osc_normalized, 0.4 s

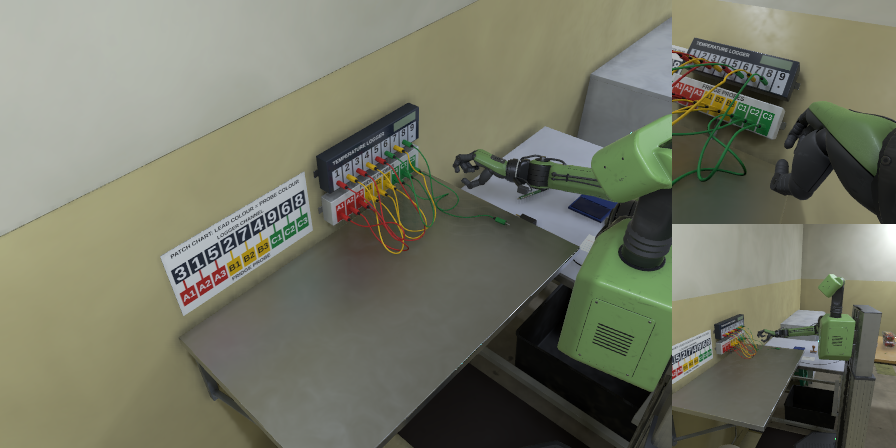R 568 -440 56, 72 30 -63, 67 -6 74, 9, tips 18 30 107, 18 65 108, 6 44 74, -10 40 66. Base. Camera 25 794 1030, 48 -59 -65, -81 -57 -8

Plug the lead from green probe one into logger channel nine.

[-0.201, 0.075, 0.070, -0.207, 0.010, 0.427, 0.81, 0.000, 0.000, 0.000, 0.000, 0.000, 0.000, 0.000, 0.000, 0.000, 0.000, 0.000, 0.000, 0.000, 0.000, 0.000]
